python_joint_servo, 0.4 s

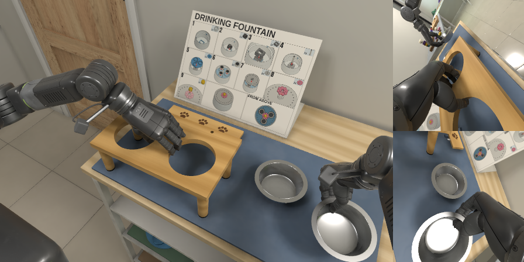R joints 99 68 -96 86 101 -67 -25, 500 -405 95, -19 -16 -97, 74 63 -25, 0, tips 15 38 123, 20 51 125, 4 51 124, -12 46 120, -27 50 108. L joints 70 33 -61 114 76 -67 -23, 440 3 126, 28 -7 -96, 2 100 -7, 48, tips 16 -15 125, 21 -78 126, 4 -78 126, -13 -68 120, -28 -88 110. Torso joints 239. Base. Camera 64 -334 681, 59 37 -71, 51 -86 -2
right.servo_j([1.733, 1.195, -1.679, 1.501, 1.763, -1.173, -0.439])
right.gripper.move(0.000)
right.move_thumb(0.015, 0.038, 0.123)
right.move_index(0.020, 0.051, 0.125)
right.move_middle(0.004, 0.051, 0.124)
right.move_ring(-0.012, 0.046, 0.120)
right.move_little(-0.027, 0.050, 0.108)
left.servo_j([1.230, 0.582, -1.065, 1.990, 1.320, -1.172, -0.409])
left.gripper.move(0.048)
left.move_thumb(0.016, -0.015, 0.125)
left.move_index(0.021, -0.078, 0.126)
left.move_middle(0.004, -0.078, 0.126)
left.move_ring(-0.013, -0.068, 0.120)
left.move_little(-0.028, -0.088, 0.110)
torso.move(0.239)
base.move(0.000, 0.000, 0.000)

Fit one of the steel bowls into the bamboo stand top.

right.servo_j([1.770, 1.160, -1.672, 1.475, 1.748, -1.270, -0.414])
right.move_thumb(0.018, 0.060, 0.115)
right.move_index(0.020, 0.038, 0.120)
right.move_middle(0.005, 0.045, 0.122)
right.move_ring(-0.011, 0.046, 0.120)
right.move_little(-0.027, 0.049, 0.108)
left.servo_j([1.223, 0.590, -1.070, 2.018, 1.288, -1.166, -0.398])
left.gripper.move(0.052)
left.move_thumb(0.016, -0.012, 0.124)
left.move_index(0.020, -0.079, 0.126)
left.move_middle(0.004, -0.079, 0.126)
left.move_ring(-0.013, -0.071, 0.121)
left.move_little(-0.028, -0.090, 0.109)
